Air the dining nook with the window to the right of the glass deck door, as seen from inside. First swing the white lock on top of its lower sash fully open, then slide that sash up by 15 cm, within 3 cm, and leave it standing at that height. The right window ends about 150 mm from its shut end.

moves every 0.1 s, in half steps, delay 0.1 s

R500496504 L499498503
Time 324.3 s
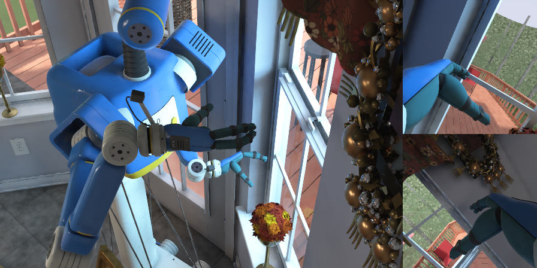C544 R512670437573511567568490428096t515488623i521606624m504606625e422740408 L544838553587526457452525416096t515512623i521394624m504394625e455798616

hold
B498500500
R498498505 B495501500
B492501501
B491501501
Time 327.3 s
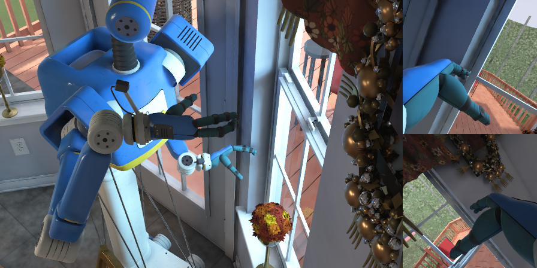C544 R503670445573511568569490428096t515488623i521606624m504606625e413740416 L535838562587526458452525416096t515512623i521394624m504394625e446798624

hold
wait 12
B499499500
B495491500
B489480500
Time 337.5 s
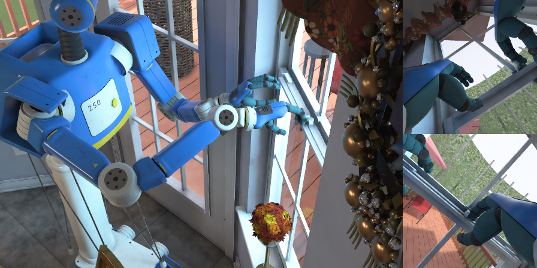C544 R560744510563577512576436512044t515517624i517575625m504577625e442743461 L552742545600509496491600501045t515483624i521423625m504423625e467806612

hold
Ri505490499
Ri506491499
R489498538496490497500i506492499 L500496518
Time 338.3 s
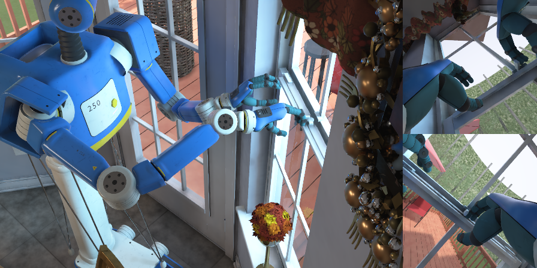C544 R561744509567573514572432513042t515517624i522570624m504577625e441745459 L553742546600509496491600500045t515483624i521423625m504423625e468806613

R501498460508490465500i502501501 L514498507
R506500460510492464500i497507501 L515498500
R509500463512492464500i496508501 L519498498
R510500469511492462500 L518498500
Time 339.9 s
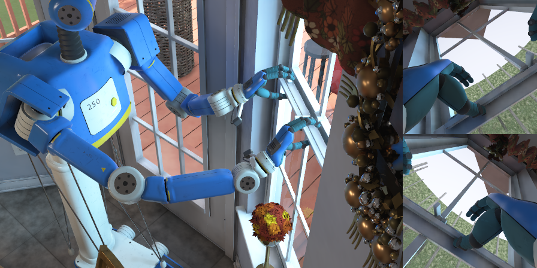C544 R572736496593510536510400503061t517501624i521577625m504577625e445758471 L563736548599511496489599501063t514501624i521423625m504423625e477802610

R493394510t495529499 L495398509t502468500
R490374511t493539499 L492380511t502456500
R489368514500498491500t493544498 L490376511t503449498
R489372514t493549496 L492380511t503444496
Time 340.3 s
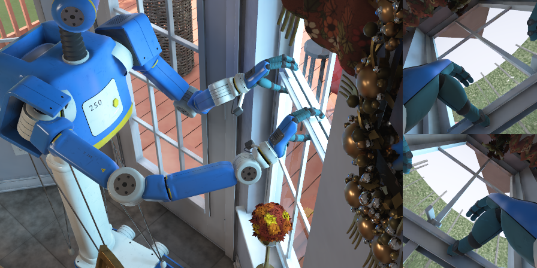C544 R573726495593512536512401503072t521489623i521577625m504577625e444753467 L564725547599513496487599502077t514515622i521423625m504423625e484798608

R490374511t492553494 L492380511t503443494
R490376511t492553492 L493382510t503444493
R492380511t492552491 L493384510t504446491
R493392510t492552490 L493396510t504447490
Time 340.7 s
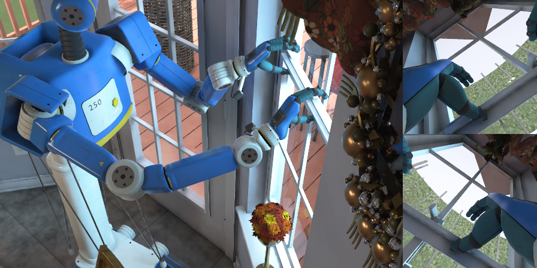C544 R572710496592513536512401503063t519499624i521577625m504577625e446745466 L564709548599513496487599502066t513504624i521423625m504423625e493789604

R493410508t493552489 L495414509t504447490
R494432507t493551488 L495434509
Rt493551488
Rt493551488
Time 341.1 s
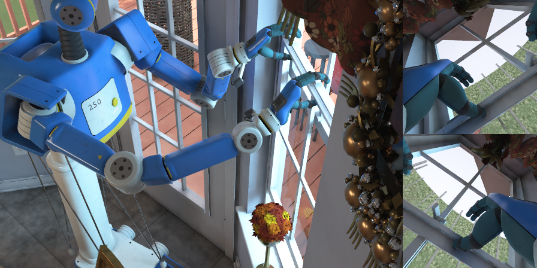C544 R572699496592513536512401503060t517502624i521577625m504577625e447738465 L563699548599513496487599502062t513500624i521423625m504423625e499782601

Rt492550488
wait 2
Rt492550487 Lt503449489
Rt491542491i500501500m500501500 Lt502457493
R495468504t497523499i500495500m500498500 L495474509t502479500i500505500m500503500
R495482503t500527498i499488498m500494499 L495486509t502474499i500512498m500506499
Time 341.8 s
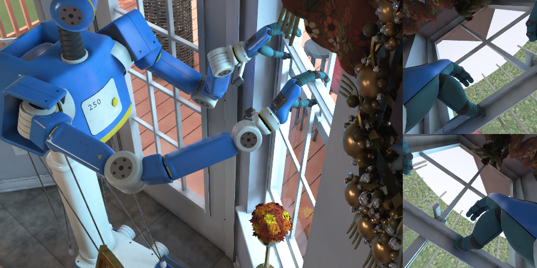C544 R572699496592513536513401503059t515503624i521577625m504577625e447738465 L563698548599513496488599501062t513500624i521423625m504423625e500782601

R493504503t501523499i500491499m500495499 L494508507t502471498i500514497m500507498
R492530506t500526499i500493499m500496499 L494534505t502463497i500514496m500508498e473532508
R482538504t500520499i500499500m500500499 L483542501t502470497i500506498m500503499e467540504
R464536499t500510499i500505500m500502500 L466536498t501486499i500495502m500498501
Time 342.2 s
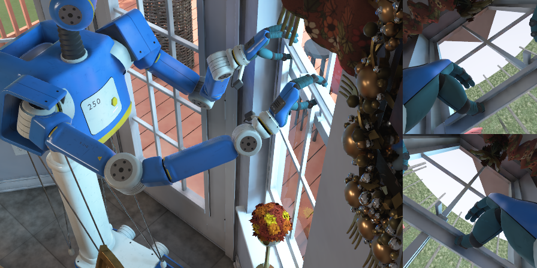C544 R571702496593510536510400503042t516513624i521566624m504572624e447741466 L562702548599510496490599501038t515487624i521438622m504430624e497786602

R444526493498500501500t499487501i500521502m500515502 L444522493500500500500t500514501i500475504m500482502
R426514488496500506500t499482501i500520502m500516502 L428514487501500506500t499522502i500474503m500481502
R417504488493498514500t499487500i500513500m500510500 L418508485500500515500t499515501i500485501m500489501
R416506486490498522500t500488500i500510500m500509500 L417506484501500526500t500512500i500491500m500491500
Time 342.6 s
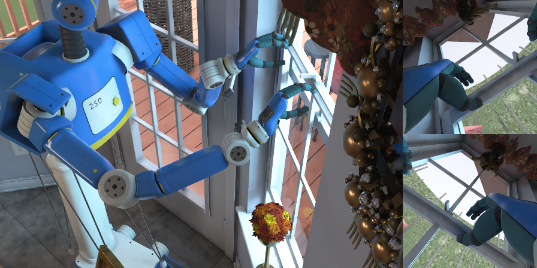C544 R563709496593511536511401504057t515512625i521583626m504584626e439751459 L554708548599511496489599501053t515486625i521419626m504417625e491792602

R431508488491500524500i500508500m500508500 L431506484502500528500i500494500
R450508492494500520500t500488500i500512500m500512500 L452504487501500522500t500514500i500487500m500487500
R473504499497500512500 L475502494501500513500i500489500
L492500502t500506499
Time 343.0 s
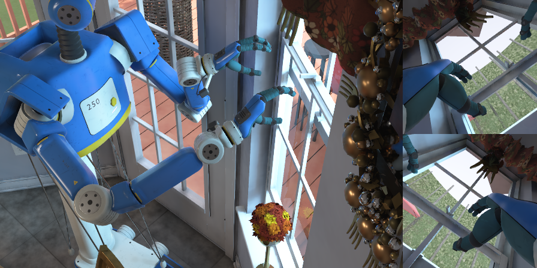C544 R549711493590527535525404509082t515499625i521595626m504595626e428751449 L540711544596527496473596502078t515500625i521407626m504407626e489792592

R499496507498498501500
R501494506
hold
hold
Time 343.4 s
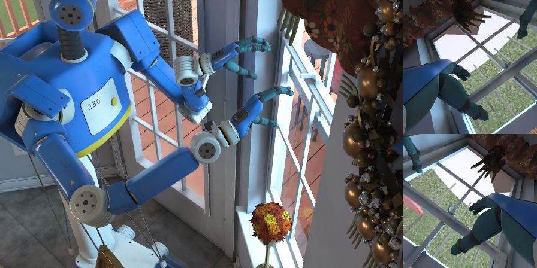C544 R548712493589529535527404511091t515494625i521600626m504600625e426750447 L539712544596529496471596502090t515506624i521400626m504400626e489792590

hold
R496494500 L496492500
R496492502 L495492503
hold
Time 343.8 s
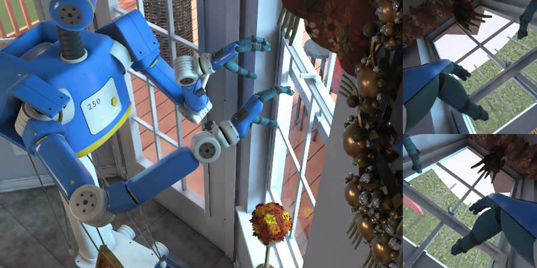C544 R548711493589529535527404511091t515494625i521600626m504600625e426750447 L539711544596529496471596502091t515506624i521400626m504400626e489792590

hold
hold
hold
hold
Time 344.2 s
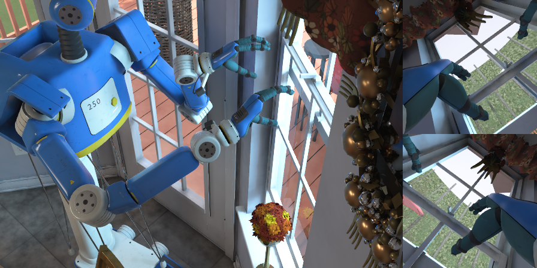C544 R548711493589529535527404511091t515494625i521600626m504600625e426749447 L539711544596529496471596502091t515506624i521400626m504400626e489791590

hold
hold
hold
hold
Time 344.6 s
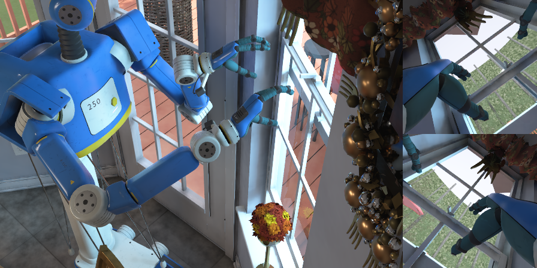C544 R548711493589529535527404511091t515494625i521600626m504600625e426749447 L539711544596529496471596502091t515506624i521400626m504400626e489791590

done
